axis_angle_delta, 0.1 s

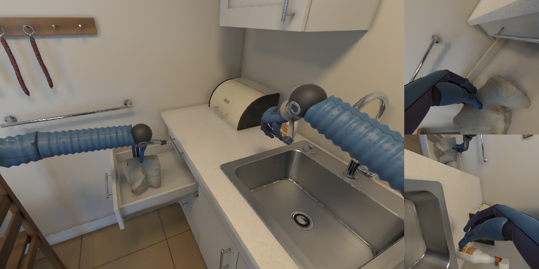R 910 -206 1087, 47 -24 -85, 45 89 0, 18, tips 15 25 144, 23 58 142, 6 58 142, -11 58 138. L 860 396 845, -5 15 -99, -71 -70 -7, 1, tips 15 -35 144, 23 -51 142, 6 -51 142, -11 -47 138. Camera 241 -167 1457, 80 31 -51, 36 -93 0

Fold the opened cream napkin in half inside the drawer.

right position: 0.0 0.0 0.0; gripper: 1.8; thumb: -0.1 -0.1 0.0; index: 0.0 0.0 0.0; middle: 0.0 0.0 0.0; ring: 0.0 0.0 0.0
left position: 0.0 0.0 0.0; gripper: 0.0; thumb: 0.1 -1.3 -0.1; index: -0.2 0.7 -0.3; middle: 0.1 0.4 -0.1; ring: 0.0 0.0 -0.1
